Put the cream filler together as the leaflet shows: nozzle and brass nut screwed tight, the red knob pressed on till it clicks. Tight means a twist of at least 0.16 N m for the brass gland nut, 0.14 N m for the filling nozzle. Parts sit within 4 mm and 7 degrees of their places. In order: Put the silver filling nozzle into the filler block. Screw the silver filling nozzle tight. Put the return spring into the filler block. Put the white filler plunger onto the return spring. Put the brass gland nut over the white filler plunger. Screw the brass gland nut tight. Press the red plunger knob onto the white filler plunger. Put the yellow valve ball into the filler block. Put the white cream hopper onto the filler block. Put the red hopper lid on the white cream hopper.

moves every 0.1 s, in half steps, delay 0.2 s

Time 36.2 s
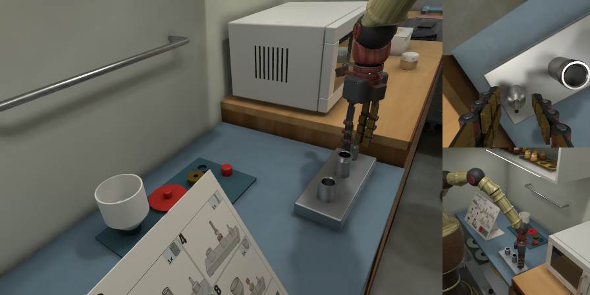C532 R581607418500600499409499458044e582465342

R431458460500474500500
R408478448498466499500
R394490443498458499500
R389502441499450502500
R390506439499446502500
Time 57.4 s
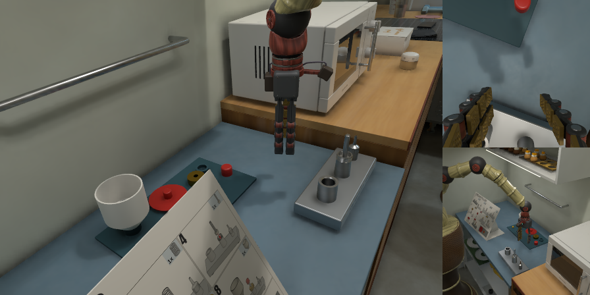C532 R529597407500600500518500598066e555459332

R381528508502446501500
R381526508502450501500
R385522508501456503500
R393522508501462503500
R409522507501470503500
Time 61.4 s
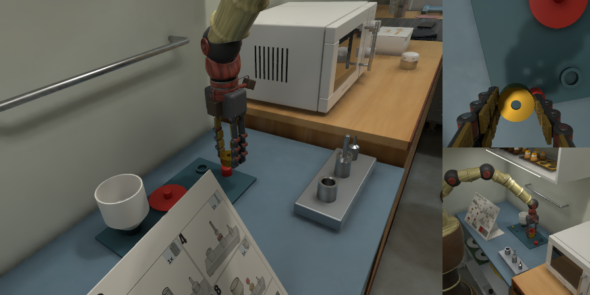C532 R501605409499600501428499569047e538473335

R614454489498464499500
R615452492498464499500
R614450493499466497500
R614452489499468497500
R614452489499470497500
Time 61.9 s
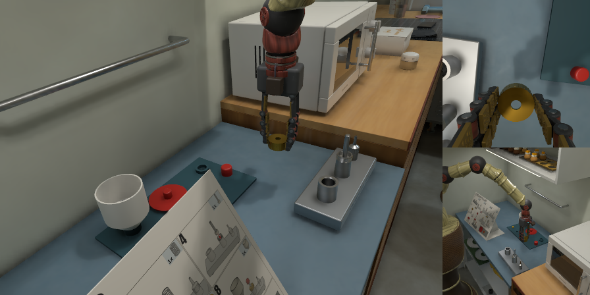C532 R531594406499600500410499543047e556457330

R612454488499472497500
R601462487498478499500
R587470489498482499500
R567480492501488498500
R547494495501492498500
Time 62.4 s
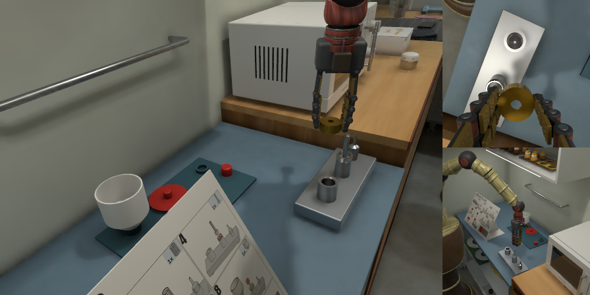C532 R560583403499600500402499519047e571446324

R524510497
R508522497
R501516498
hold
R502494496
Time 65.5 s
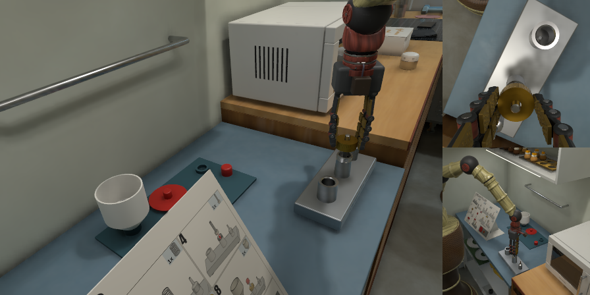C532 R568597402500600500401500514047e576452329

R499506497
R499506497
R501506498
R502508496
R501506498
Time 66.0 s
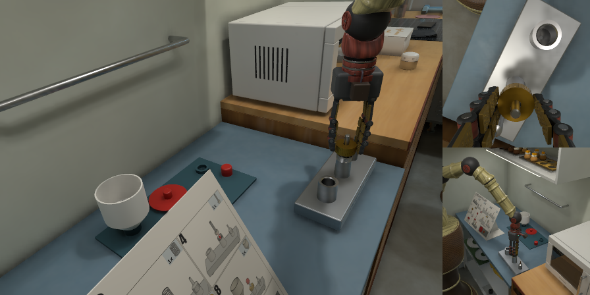C532 R568600402500600500401500514047e575454330

R501506498
R501504498
R501506498
R501506498
R502504496
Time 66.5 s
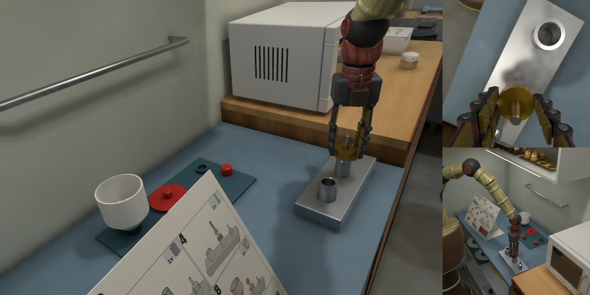C532 R568603402500600500401500514047e575456332

hold
hold
R501500498499546502500
R501500498501592503500
R501500498502610501500
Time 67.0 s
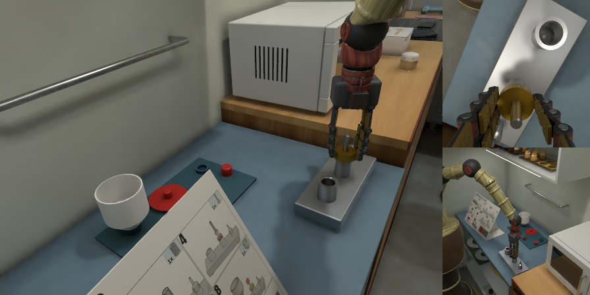C532 R568604402500600500402500518047e575457332

R501500498502612501500
R501500498502612501500
R501500498502610501500
R501500498502610501500
R501500498502612501500
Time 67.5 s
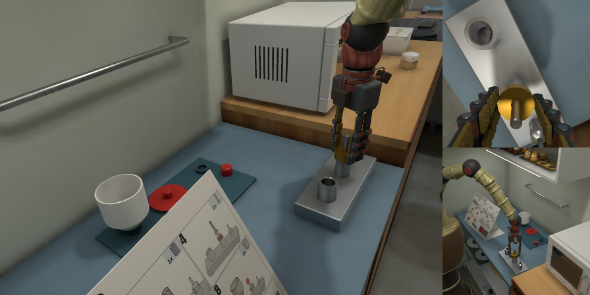C532 R569604402500600500464500593047e575457333

R501500498502612501500
R501500498502612501500
R501500498502612501500
R501500498502612501500
R501500498501612498500
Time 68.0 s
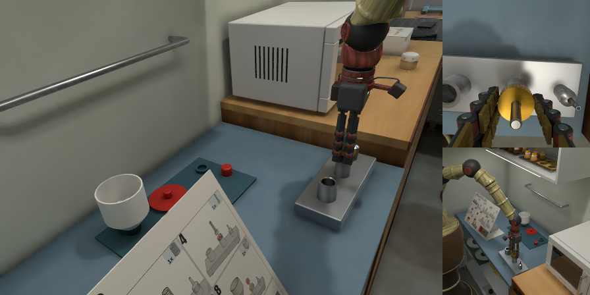C532 R569604402500600500562500578047e575457333

R501500498501612498500
R501500498502610501500
R501500498502610501500
R501500498502612501500
R501500498500612500500
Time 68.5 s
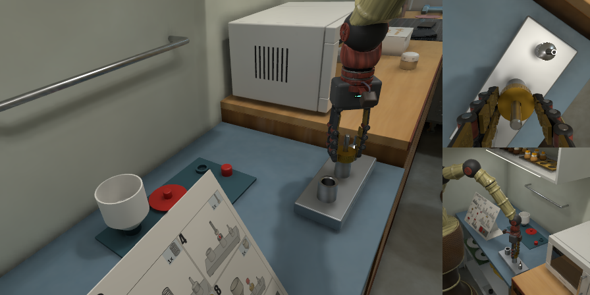C532 R568605402500600500599500487047e575457333

R501500498500612500500
R501500498503612499500
R501500498503612499500
R501500498502610501500
R501500498502610501500
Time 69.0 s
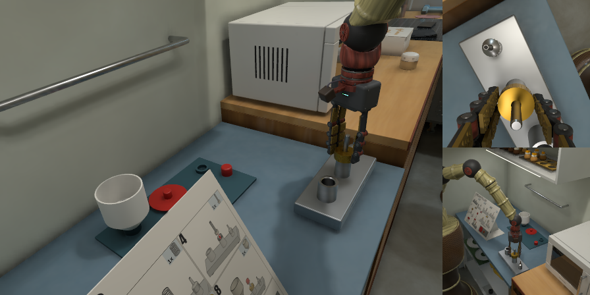C532 R568605402501600500539499408047e575457333

R501500498502612501500
R501500498502612501500
R501500498500612500500
R501500498500612500500
R501500498501604498500
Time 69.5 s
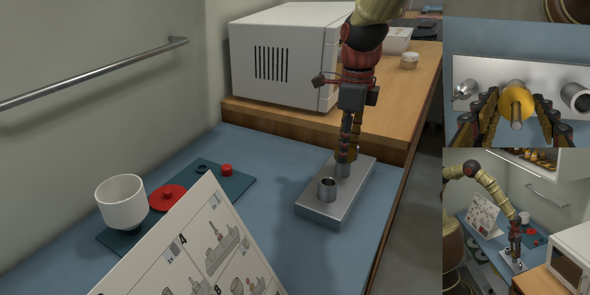C532 R568605402500600499440499420047e575457333

R501500498503566499500
hold
R499500497500504500500
hold
hold
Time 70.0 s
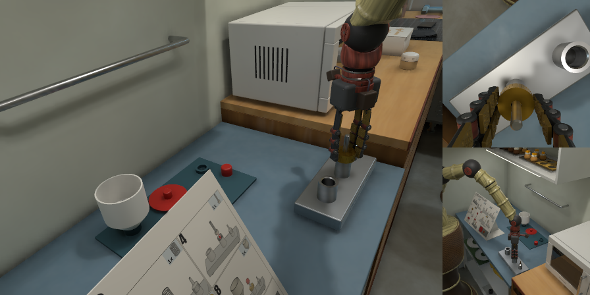C532 R568605402500600500405500467047e575457333

R501496498
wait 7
R501496498500500500510
hold
hold
hold
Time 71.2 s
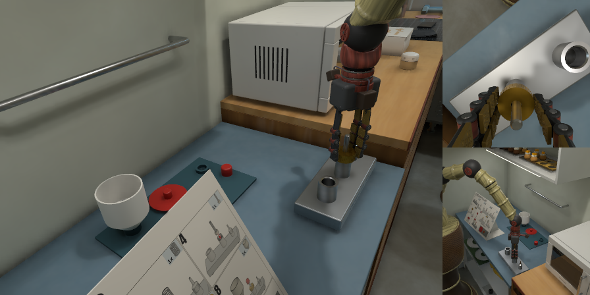C532 R568605402500600499405499468047e575457333

hold
hold
hold
R502498496502472501500
R502500496502426501500
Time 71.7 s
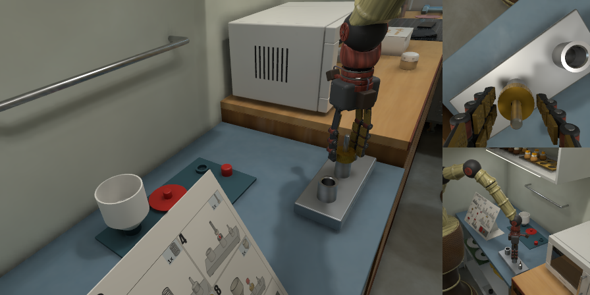C532 R568605402500600499405500468057e575457333

R500500496500398500500
R499498497500390500500
R501496498500390500500
R502496496500390500500
R502496496500388500500
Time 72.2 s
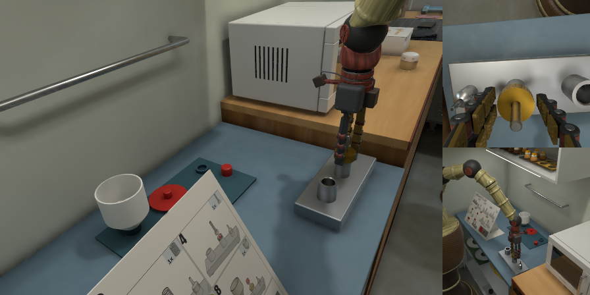C532 R568605402500600500446500416057e575457333

R502496496500388500500
R501496498500390500500
R501498498498390499500
R501498498498390499500
R502496496500388500500
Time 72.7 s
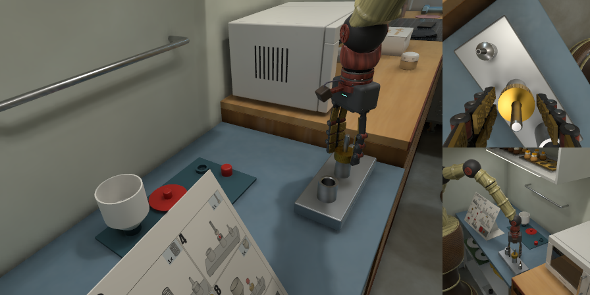C532 R568605402500600500546500411057e575457333

R502496496500388500500
R502496496500390500500
R501496498500390500500
R503496499500390500500
R503496499500390500500
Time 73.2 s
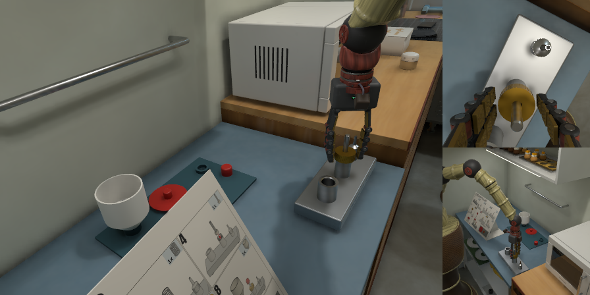C532 R568605402501600500600499495057e575457333

R501496498500388500500
R501496498500388500500
R501496498500390500500
R501496498500390500500
R501498498500390500500
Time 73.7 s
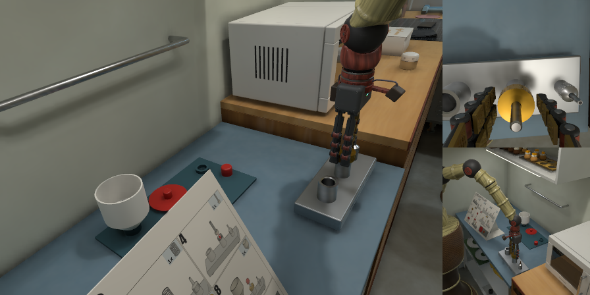C532 R568605402500600500555500584057e575457333

R502498496500390500500
R500496496500388500500
R499496497500388500500
R501496498500390500500
R501496498500390500500
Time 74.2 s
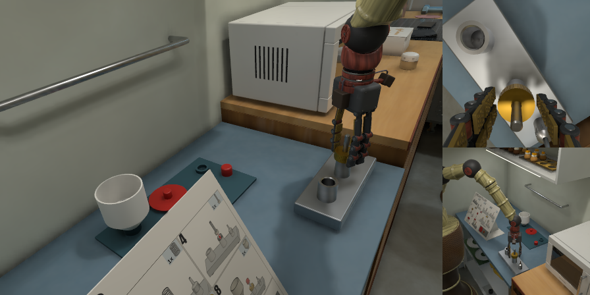C532 R569605402500600500455500589057e575457333

R501496498500390500500
R502496496500418500500
R502496496500462500500
hold
hold
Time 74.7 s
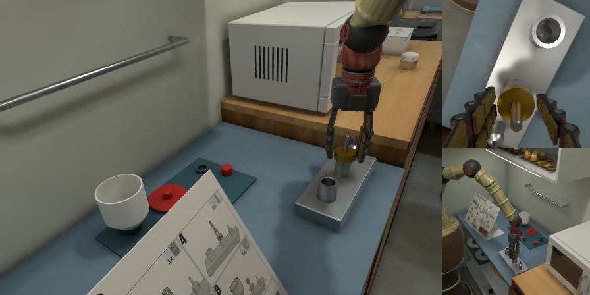C532 R568605402500600500401500514057e575457333

R501496498500502500487
hold
hold
hold
hold
hold
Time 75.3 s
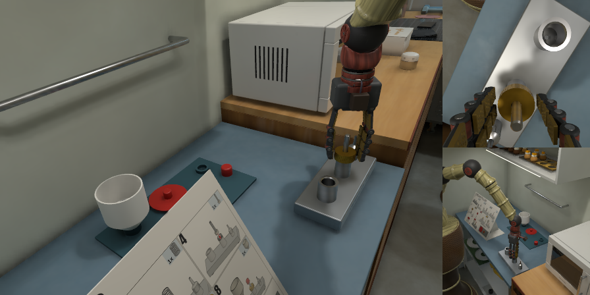C532 R568605402500600500401500511057e575457333

hold
hold
R502496496500510500500
R502498496500550500500
R502498496500590500500
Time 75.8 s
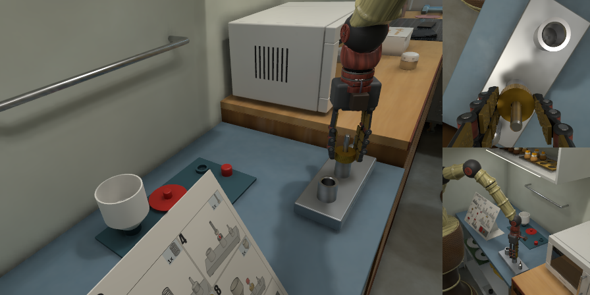C532 R568605402500600500401500511047e575457333

R502498496502608501500
R502498496502612501500
R502498496500612500500
R501496498500610500500
R501496498500610500500
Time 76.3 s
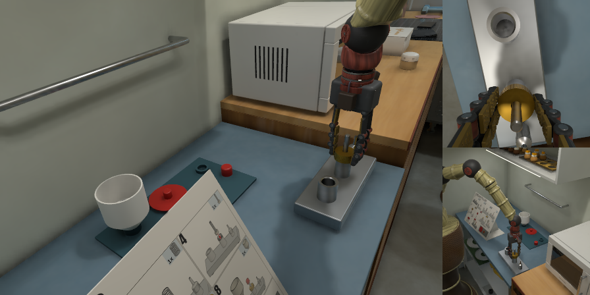C532 R568605402500600501437499577047e575457333

R501496498500610500500
R501496498500612500500
R501496498502612501500
R501496498502610501500
R501496498502610501500
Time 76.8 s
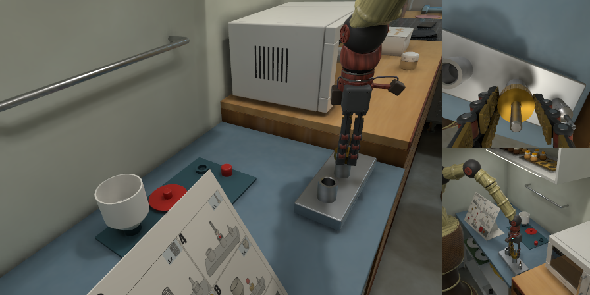C532 R569605402501600500535500594047e575457333

R501496498500612500500
R501496498500612500500
R501496498502610501500
R501496498502610501500
R501496498502612501500
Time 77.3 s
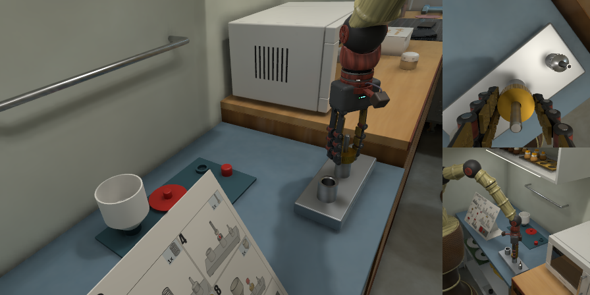C532 R569605402501600499599499517047e575458333

R501496498500612500500
R501496498500610500500
R501496498503610499500
R501496498501612498500
R501498498500612500500
